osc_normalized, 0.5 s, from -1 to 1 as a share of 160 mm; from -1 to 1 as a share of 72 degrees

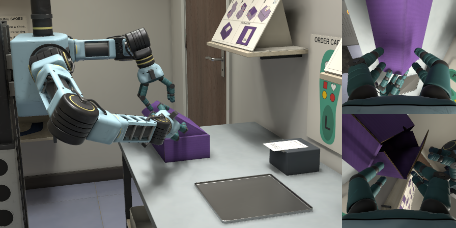R 444 -112 941, 41 90 -14, -61 39 69, 60, tips 19 -38 131, 19 38 131, -19 38 131, -19 -38 131. L 427 -26 986, 30 1 -95, 95 2 30, 62, tips 18 39 131, 19 -39 131, -19 -39 131, -19 39 131. Base. Camera 120 -1535 1326, 22 95 -24, 97 -23 -3

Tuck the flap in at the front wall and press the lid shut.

[-0.012, -0.044, 0.036, 0.000, 0.000, 0.000, -0.16, 0.000, -0.025, 0.000, 0.000, 0.023, -0.001, 0.000, 0.023, 0.000, 0.000, -0.031, 0.000, 0.013, 0.010, -0.114, -0.003, 0.081, -0.003, -0.11, 0.000, 0.000, 0.000, 0.000, 0.000, 0.000, 0.000, 0.000, 0.000, 0.000, 0.000, 0.000, 0.000, 0.000, 0.000]
